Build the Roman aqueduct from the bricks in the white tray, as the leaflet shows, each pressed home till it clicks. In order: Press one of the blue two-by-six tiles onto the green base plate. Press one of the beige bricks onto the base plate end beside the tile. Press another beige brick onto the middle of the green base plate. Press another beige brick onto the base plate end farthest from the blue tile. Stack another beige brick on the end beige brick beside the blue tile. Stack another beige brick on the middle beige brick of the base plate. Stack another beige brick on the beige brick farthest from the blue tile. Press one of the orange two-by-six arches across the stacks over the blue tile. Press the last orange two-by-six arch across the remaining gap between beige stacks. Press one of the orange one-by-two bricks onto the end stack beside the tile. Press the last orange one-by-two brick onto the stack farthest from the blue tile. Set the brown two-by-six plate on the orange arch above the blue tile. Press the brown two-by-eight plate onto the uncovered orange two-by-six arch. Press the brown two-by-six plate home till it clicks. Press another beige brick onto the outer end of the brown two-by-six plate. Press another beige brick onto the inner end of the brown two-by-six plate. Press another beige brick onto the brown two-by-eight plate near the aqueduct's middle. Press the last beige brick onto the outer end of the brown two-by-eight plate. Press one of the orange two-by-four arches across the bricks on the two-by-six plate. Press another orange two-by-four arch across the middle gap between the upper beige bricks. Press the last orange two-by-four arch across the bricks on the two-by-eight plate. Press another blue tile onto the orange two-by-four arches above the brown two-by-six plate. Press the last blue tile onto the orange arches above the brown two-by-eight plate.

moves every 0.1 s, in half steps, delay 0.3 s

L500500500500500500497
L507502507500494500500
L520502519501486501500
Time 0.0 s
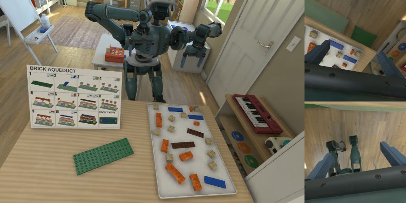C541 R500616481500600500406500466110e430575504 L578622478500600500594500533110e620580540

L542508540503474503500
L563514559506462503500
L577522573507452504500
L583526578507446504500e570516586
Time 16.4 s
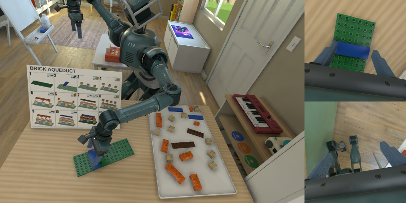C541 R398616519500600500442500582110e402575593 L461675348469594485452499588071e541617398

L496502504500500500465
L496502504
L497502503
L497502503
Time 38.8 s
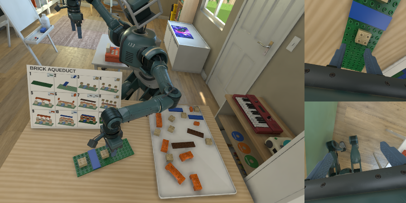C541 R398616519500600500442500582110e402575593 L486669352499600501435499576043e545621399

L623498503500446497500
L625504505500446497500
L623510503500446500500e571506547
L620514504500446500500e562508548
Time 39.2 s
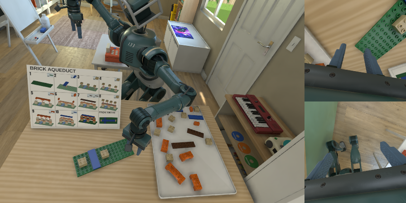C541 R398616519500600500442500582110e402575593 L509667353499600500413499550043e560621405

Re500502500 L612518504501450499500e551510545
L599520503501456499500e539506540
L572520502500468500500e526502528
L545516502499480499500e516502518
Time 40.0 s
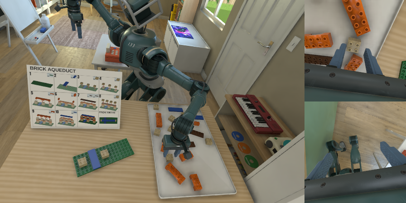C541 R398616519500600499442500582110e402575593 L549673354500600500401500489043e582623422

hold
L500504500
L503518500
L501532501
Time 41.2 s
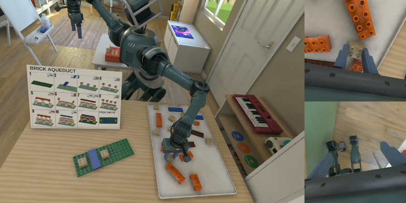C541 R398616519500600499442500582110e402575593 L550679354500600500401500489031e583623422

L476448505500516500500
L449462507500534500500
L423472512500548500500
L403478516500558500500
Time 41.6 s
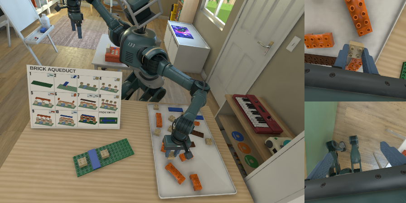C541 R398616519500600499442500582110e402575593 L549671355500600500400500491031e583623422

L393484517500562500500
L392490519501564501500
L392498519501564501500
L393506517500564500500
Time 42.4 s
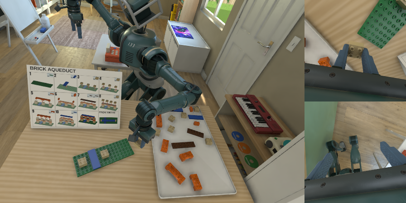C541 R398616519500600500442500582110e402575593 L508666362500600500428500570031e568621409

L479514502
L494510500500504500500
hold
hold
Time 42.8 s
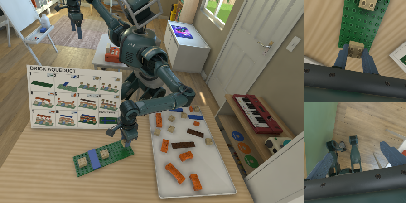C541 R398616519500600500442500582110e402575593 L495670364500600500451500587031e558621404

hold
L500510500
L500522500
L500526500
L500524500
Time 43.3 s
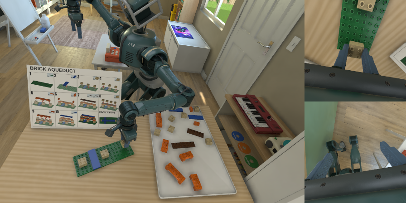C541 R398616519500600499442500582110e402575593 L495671364500600500451499587031e558622404

L500518500501500501500
L500512500
L500508500
L500506500
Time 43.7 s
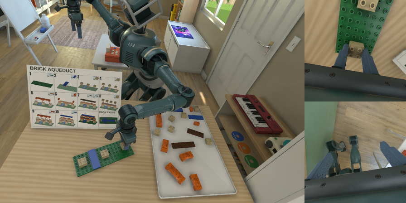C541 R398616519500600499442500582110e402575593 L495676364500600501451499587031e559622404

L501512501
L501518501
L501522501501500499500
L501524501
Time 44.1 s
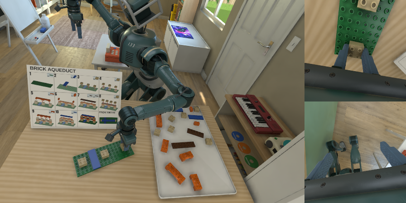C541 R398616519500600499442500582110e402575593 L495677364499600501451499587031e559622404

L503524503
hold
hold
L501512501
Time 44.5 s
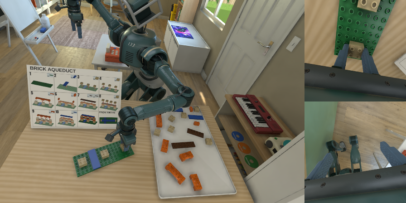C541 R398616519500600499442501582110e402575593 L495678364500600500451500587031e558622404

L501504501503500500512
L500502500
L500500500
hold
L500494500
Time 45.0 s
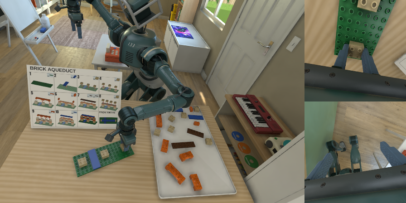C541 R398616519500600499442500582110e402575593 L495678364500600501451499587034e558623404

L500476500
L504458501
L530460506500504500500
L561474511500508500500
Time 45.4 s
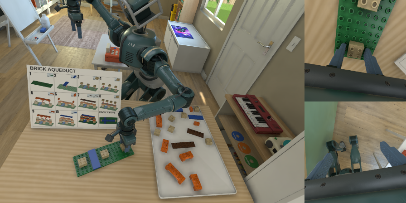C541 R398616519500600500442500582110e402575593 L495677364500600501451499587043e558622404

L590482516500512500500
Re501500501 L608484519500516500500e579504556
L619486522500518500500e581510566
L621490523500518500500e574512570
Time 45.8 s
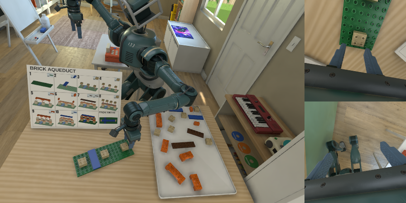C541 R398616519500600500442500582110e402575593 L501670365500600501453499589043e564621407

L621494523500518500500e566506570
L619496522500518500500e559508575
L619496522500516500500e550508572
L621500521501516499500e543508571
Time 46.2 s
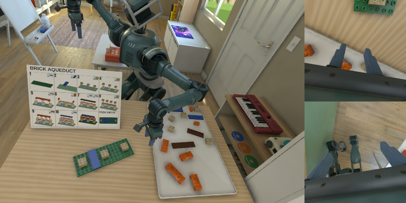C541 R398616519500600500442500582110e402575593 L529667370500600501467499594043e584623424

L622502522500518497500e539496572
L619504522499518499500e535480571
L619506522500518500500
L619508522500518500500
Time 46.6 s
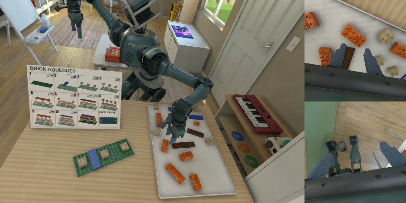C541 R398616519500600499442500582110e402575593 L552667374499600501477499597043e592624436

L621510523500516500500e517500549
L619512522499516499500e510506542
L611516519499516499500e508504532
L597518517500516500500e505502521
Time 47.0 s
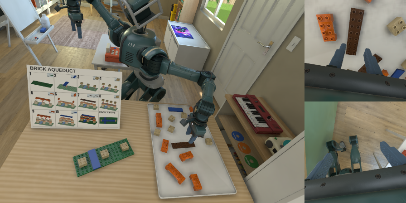C541 R398616519500600499442500582110e402575593 L581668379499600500492500600043e599622453

L573516513501512499500e500502511
L546512510500508497500e502504504
L521508504
hold
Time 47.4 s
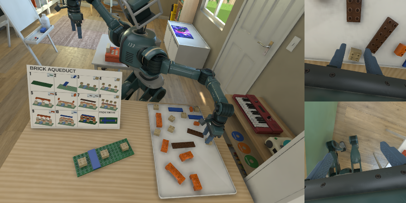C541 R398616519500600499442500582110e402575593 L604672383499600500503500600043e600623458

hold
hold
L497520500
L497540500
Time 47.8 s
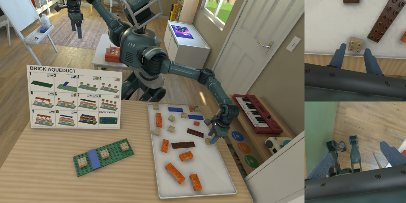C541 R398616519500600500442500582110e402575593 L608673384500600500506500600043e601623459

L500536500
L500518500500500500460
L500506500500500500460
L500500500500500500460
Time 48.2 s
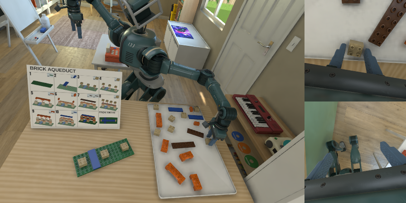C541 R398616519500600500442500582110e402575593 L608679384500600500506500600043e601625459

L500500500
L500496500
L500470500
L494448497
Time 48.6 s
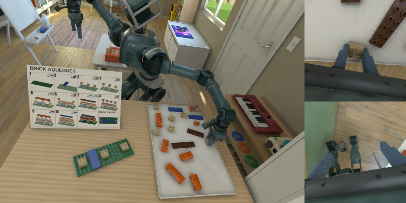C541 R398616519500600499442500582110e402575593 L608679384500600500506500600031e601625459

L467454491500498500500e498488493
L437474482500494500500e497498483
L410484473500490500500e495498473
L390484468501488501500e490498461
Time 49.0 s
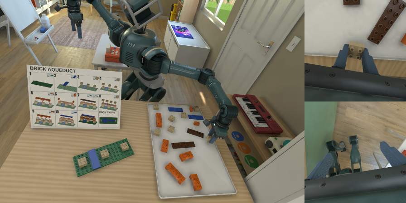C541 R398616519500600499442500582110e402575593 L605672383500600500505500600031e600622458

L382486465501488501500e487498449
L380488464500488500500e481498444
L379490465499486501500e478500436
L380490467500486503500
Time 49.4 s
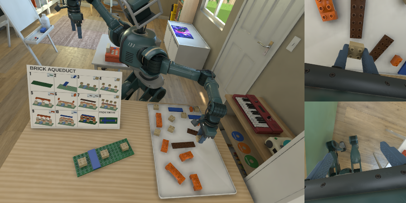C541 R398616519500600500442500582110e402575593 L583668377500600500497500600031e598622450

L380492467501488501500
L382494465500488500500
L380494464499488501500e451502424
L380496464499488501500e443506424
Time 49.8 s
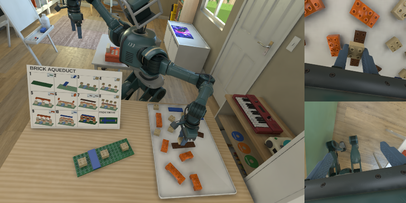C541 R398616519500600500442500582110e402575593 L557666370500600501487499599031e592621435

L382498465500486500500e434502424
L380498467500486500500e426500427
L379500465499488501500
L380502464499488501500
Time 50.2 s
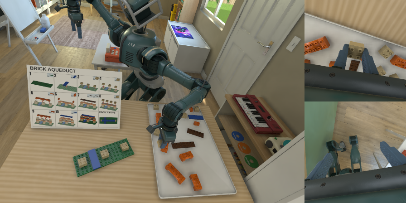C541 R398616519500600500442500582110e402575593 L534665363500600500479500598031e583621423

L382502465500488500500
L380502467500488500500
L380504467497488500500
L380506464497488500500
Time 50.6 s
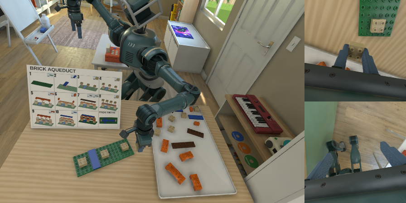C541 R398616519500600500442500582110e402575593 L505665355500600501469499595031e560621405

L380508464499486501500
Re501500501 L382508465499486501500e372492484
L387508465497488500500
L396508465497490500500
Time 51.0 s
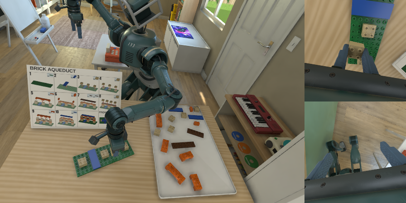C541 R398616519500600500442500582110e402575593 L479667348499600501459499591031e535622397

L419510473499492501500
L443510482499494501500
L474508489
L493506496
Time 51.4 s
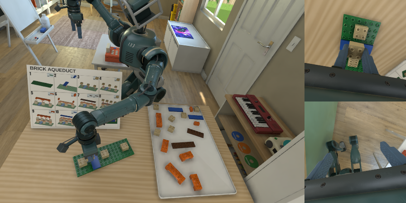C541 R398616519500600500442500582110e402575593 L456669342499600501452499588031e506620398

hold
hold
L500500500
hold
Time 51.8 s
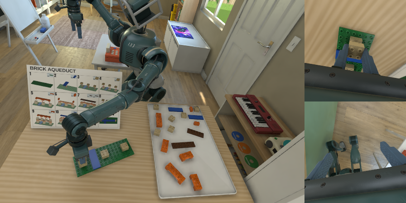C541 R398616519500600500442500582110e402575593 L453670341499600500451499587031e499620400

L500502500
L500506500501500499500
L500510500
L500512500501498499500
L500510500
L499508499
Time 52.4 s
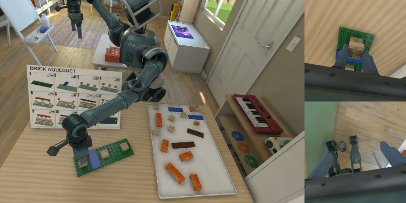C541 R398616519500600500442500582110e402575593 L453671341499600501451499587031e497620401

L500508500
L500514500
L503522500
L503526500500500497500
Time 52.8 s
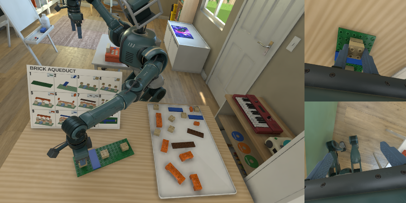C541 R398616519500600500442500582110e402575593 L453673340500600501450499587031e496621401

L503528500
L503530500
hold
hold
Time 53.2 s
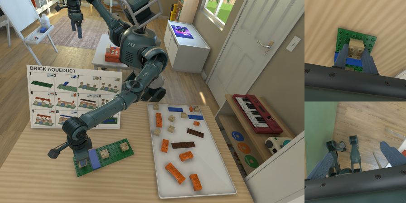C541 R399616519500600499442501582110e402575593 L453674341500600500451500587031e497622401

L501516499
L501504499503500500512
L500502500
hold
L499496501
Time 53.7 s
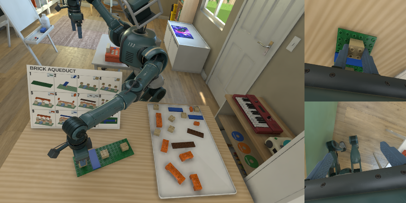C541 R398616519500600499442501582110e402575593 L453674340500600501451499587031e496622401

L500494500
L500472500
L503450500
L516456509500506500500
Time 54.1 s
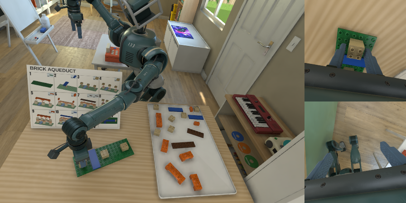C541 R398616519500600499442500582110e402575593 L453675341500600502451499587043e496622401

L532476519500510500500
L545488526500512500500
L558488535500516500500
L572488546500520500500
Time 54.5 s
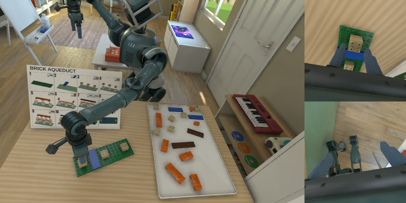C541 R398616519500600499442501582110e402575593 L455666342500600501453499588043e505619398

L586490554501522501500
L595494559503524500500
L601498562501526499500
L601502562500528500500
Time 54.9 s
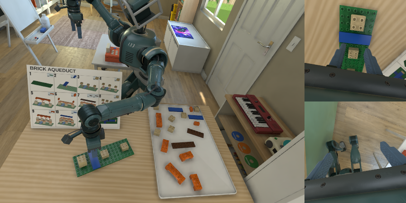C541 R398616519500600499442500582110e402575593 L468664350500600500465500594043e531620396

L601506562501528501500
L601508562503528500500
L601512562503528500500
L601514562501528499500
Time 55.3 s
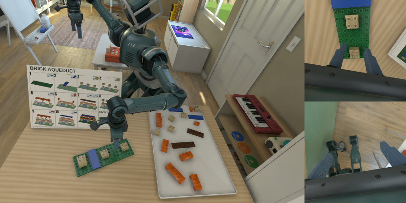C541 R398616519500600499442500582110e402575593 L490663363500600499483501599043e557621403

L599516561501528499500e591498575
L599518561501528501500e584502582
L595522557501526501500e575500587
L585524553500524500500e563502584
